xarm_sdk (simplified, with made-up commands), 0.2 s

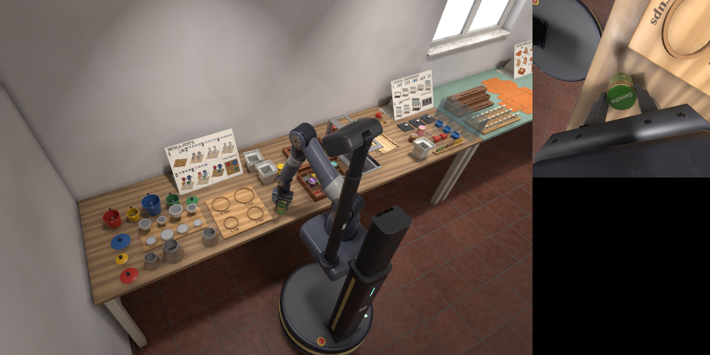R 405 127 67, 1 0 -100, 71 71 0, 49. Base. Camera -594 764 1510, 62 -33 -72, -46 -89 1
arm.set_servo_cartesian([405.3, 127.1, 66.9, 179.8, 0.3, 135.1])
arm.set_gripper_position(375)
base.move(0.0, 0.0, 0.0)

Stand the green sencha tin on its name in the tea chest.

arm.set_servo_cartesian([405.6, 127.0, 107.2, 179.7, 0.3, 135.1])
arm.set_gripper_position(301)
base.move(0.0, -0.1, 0.0)
